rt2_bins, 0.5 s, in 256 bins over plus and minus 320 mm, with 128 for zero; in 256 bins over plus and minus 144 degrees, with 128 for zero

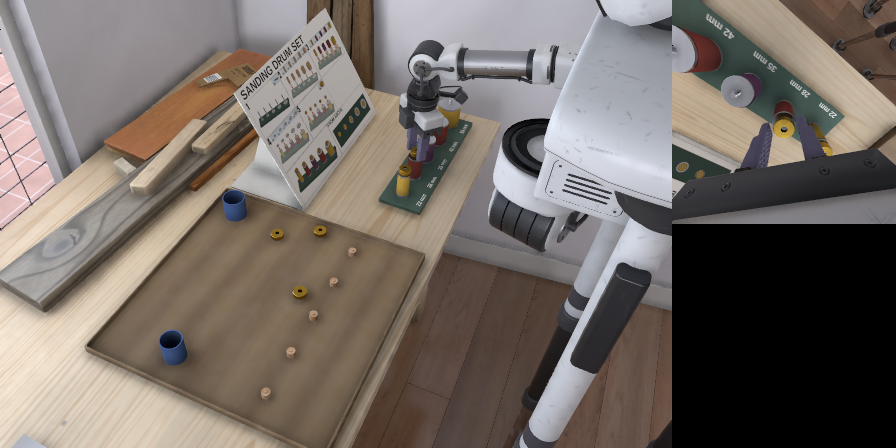R 543 -362 92, 0 0 -100, -77 63 0, 35. Base. Camera 195 713 952, 32 -63 -70, -89 -46 1

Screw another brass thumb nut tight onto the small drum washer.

0 128 128 128 128 128 185 173 128 128 128
